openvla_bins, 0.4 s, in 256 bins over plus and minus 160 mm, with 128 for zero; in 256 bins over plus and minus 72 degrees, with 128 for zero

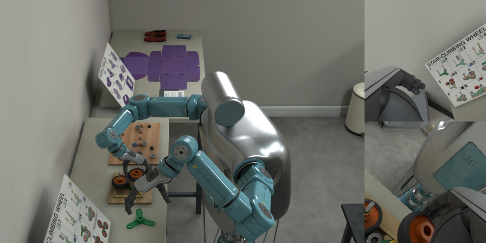R -190 218 1982, -1 82 57, 100 1 -1, 65, tips 14 6 124, 24 86 125, 7 87 125. L -100 244 1415, 0 82 58, 96 -16 24, 96, tips 15 12 123, 21 -106 124, 4 -106 125. Base. Camera 1437, 0 -82 -58

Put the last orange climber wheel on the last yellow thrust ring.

128 145 140 128 128 128 135 128 128 128 128 128 128 128 128 128 128 128 128 128 128 128 255 128 128 128 128 128 128 128 128 128 128 128 128
